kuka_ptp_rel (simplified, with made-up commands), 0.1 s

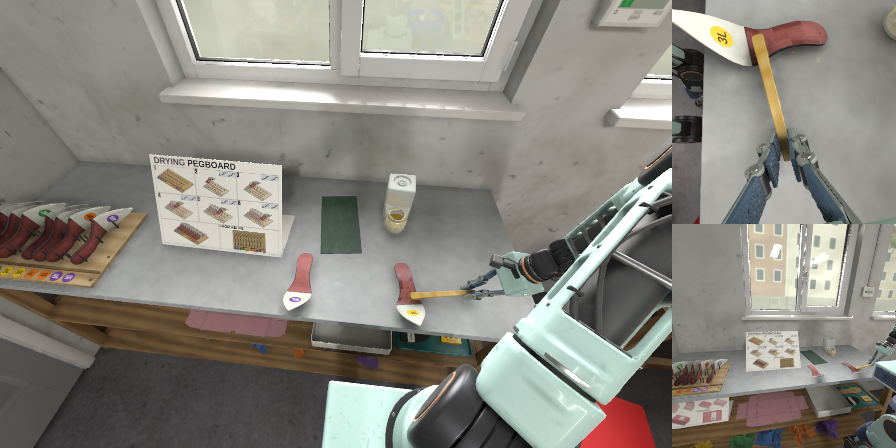R joints 43 50 1 108 37 38 4, 409 -202 39, 14 39 -91, 97 14 21, 13. Torso joints 407. Base. Head 6 49. Camera -2 143 761, 66 7 -75, 10 -99 0

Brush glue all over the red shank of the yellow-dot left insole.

PTP_REL {A1 0.74, A2 0.32, A3 -0.14, A4 -0.97, A5 -0.22, A6 0.35, A7 -0.63}
GRIP(9.1)
